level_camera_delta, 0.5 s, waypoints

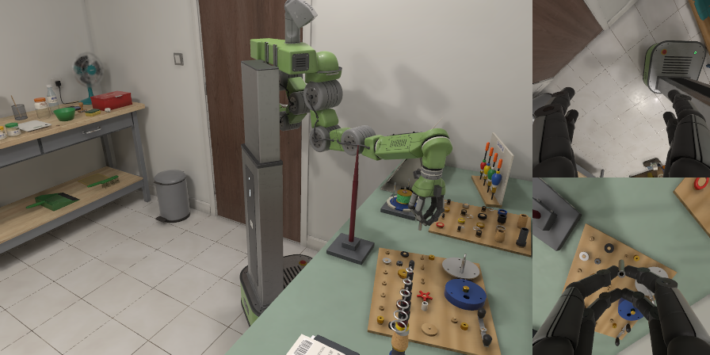R 489 652 1090, 0 100 -1, 98 0 17, 5, tips 19 -10 147, 18 11 147, -18 6 145, -18 -6 146. L -33 697 2131, 0 100 0, 30 0 -95, 126, tips 18 74 147, 18 -74 147, -18 -74 147, -18 74 147. Base. Camera 820, -1 41 91, 100 3 0

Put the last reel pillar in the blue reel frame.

R509481535501445500495t500510496i500485494m500489495r500511495 L500500500500500500500 B500500500
